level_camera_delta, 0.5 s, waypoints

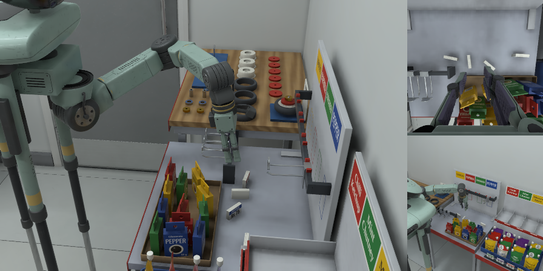R 86 725 1088, 20 98 -2, -12 0 -99, 36. Base. Camera 918, 0 52 85, 100 0 0

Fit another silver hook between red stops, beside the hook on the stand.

R465569686499499500485 B500500500
